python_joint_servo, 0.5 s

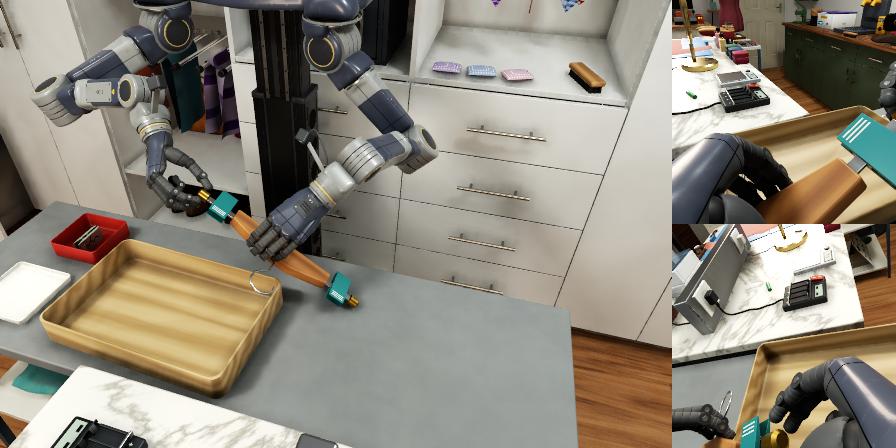R joints 31 69 -81 108 46 -57 111, 481 78 220, -3 82 -56, 96 -13 -24, 25, tips 15 27 124, 24 67 125, 6 67 125, -10 41 65, -22 39 58. L joints 80 44 -75 103 80 -62 8, 484 200 143, 2 -63 -77, -98 15 -14, 40, tips 15 -19 124, 21 -73 126, 4 -74 125, -12 -73 122, -27 -69 109. Torso joints 625. Base. Camera 1142 561 743, -75 -24 -61, -31 95 0
right.servo_j([0.539, 1.200, -1.422, 1.893, 0.800, -0.994, 1.946])
right.gripper.move(0.025)
right.move_thumb(0.015, 0.027, 0.124)
right.move_index(0.024, 0.067, 0.125)
right.move_middle(0.006, 0.067, 0.125)
right.move_ring(-0.010, 0.041, 0.065)
right.move_little(-0.022, 0.039, 0.058)
left.servo_j([1.397, 0.765, -1.315, 1.798, 1.389, -1.079, 0.140])
left.gripper.move(0.040)
left.move_thumb(0.015, -0.019, 0.124)
left.move_index(0.021, -0.073, 0.126)
left.move_middle(0.004, -0.074, 0.125)
left.move_ring(-0.012, -0.073, 0.122)
left.move_little(-0.027, -0.069, 0.109)
torso.move(0.625)
base.move(0.000, 0.000, 0.000)

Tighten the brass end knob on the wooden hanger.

right.servo_j([0.704, 1.330, -1.808, 1.741, 0.731, 0.057, 1.246])
right.gripper.move(0.026)
right.move_ring(-0.010, 0.041, 0.066)
right.move_little(-0.021, 0.039, 0.059)
left.servo_j([1.396, 0.765, -1.316, 1.797, 1.389, -1.078, 0.139])
left.gripper.move(0.025)
left.move_thumb(0.017, -0.059, 0.110)
left.move_index(0.021, -0.053, 0.120)
left.move_middle(0.005, -0.061, 0.121)
left.move_ring(-0.012, -0.068, 0.120)
left.move_little(-0.027, -0.068, 0.109)
torso.move(0.626)
